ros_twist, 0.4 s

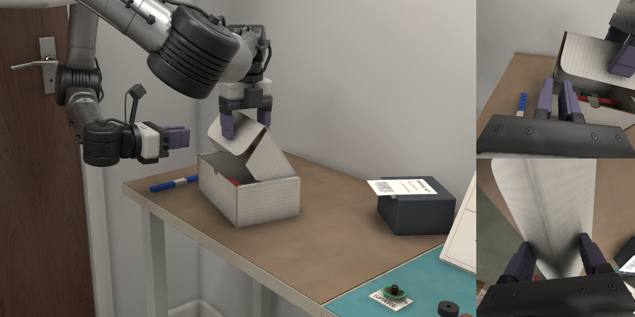R 393 35 165, 0 0 -100, 87 50 0, 67. L 253 70 136, 78 62 -8, 62 -78 -1, 13. Base. Camera 497 -1054 480, -10 94 -32, 99 11 0

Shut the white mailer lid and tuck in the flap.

right_twist: {linear: {x: -0.011, y: -0.003, z: -0.032}, angular: {x: 0.11, y: -0.16, z: 0.00}}
right_gripper: {position: 0.067}
left_twist: {linear: {x: 0.000, y: 0.000, z: 0.000}, angular: {x: 0.00, y: 0.00, z: 0.00}}
left_gripper: {position: 0.013}
cmd_vel: {linear: {x: 0.000, y: 0.000}, angular: {z: 0.000}}
